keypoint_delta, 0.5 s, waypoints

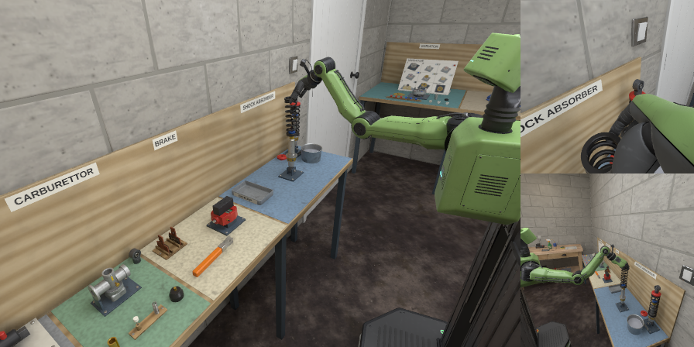R 131 368 1367, -60 80 1, 8 5 100, 29, tips 15 17 125, 15 77 125, 6 45 63, -10 43 55. Base. Camera 768, -2 48 88, 100 3 0

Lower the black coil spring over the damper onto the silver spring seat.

R517572490485491535490489503t501521495i502481497m500500500r500500500 B500500500
